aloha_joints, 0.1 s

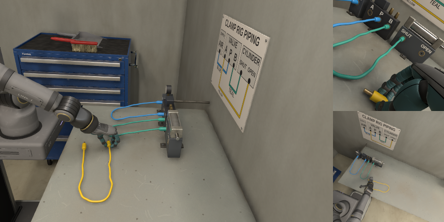R joints 110 43 83 130 -25 19 -18, 418 -120 15, 4 21 -98, 99 8 6, 9, tips 12 27 105, 21 48 107, 5 49 105. Torso joints 487. Base. Camera 523 -857 571, 11 87 -48, 99 -8 9
[1.914, 0.752, 1.448, 2.262, -0.439, 0.330, -0.321, 0.11, 0.012, 0.027, 0.105, 0.021, 0.048, 0.107, 0.005, 0.049, 0.105, 0.487, 0.000, 0.000, 0.000]

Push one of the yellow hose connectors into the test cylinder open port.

[1.945, 0.743, 1.485, 2.266, -0.426, 0.342, -0.313, 0.00, 0.014, 0.043, 0.100, 0.019, 0.038, 0.103, 0.005, 0.043, 0.103, 0.487, 0.000, 0.000, 0.000]
